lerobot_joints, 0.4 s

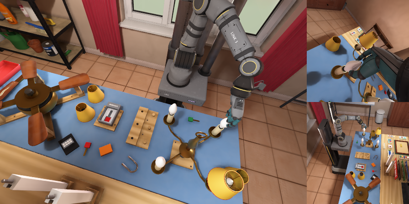R joints -2 -11 40 120 -23 44 55, 365 232 1009, -3 -1 -100, 100 4 -3, 21, tips 14 17 104, 14 64 106, 5 37 53. Torso joints 498. Base. Camera 704 -23 1511, -54 -10 -83, -27 96 6
{"j1.pos": -2.2, "j2.pos": -11.2, "j3.pos": 40.3, "j4.pos": 119.9, "j5.pos": -22.8, "j6.pos": 43.6, "j7.pos": 54.5, "grip.pos": 26, "thumb_x.pos": 14.0, "thumb_y.pos": 17.2, "thumb_z.pos": 104.2, "index_x.pos": 14.0, "index_y.pos": 63.8, "index_z.pos": 105.6, "middle_x.pos": 5.2, "middle_y.pos": 37.4, "middle_z.pos": 53.4, "t1.pos": 498.1, "forward.pos": 0.0, "left.pos": 0.0, "turn_left.pos": 0.0}

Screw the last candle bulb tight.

{"j1.pos": -24.8, "j2.pos": -10.5, "j3.pos": 4.3, "j4.pos": 121.9, "j5.pos": 22.8, "j6.pos": 35.5, "j7.pos": -35.0, "grip.pos": 25, "thumb_x.pos": 14.2, "thumb_y.pos": 17.2, "thumb_z.pos": 104.3, "index_x.pos": 14.2, "index_y.pos": 62.5, "index_z.pos": 105.5, "middle_x.pos": 5.2, "middle_y.pos": 36.9, "middle_z.pos": 55.4, "t1.pos": 498.1, "forward.pos": -0.1, "left.pos": 0.1, "turn_left.pos": 0.0}
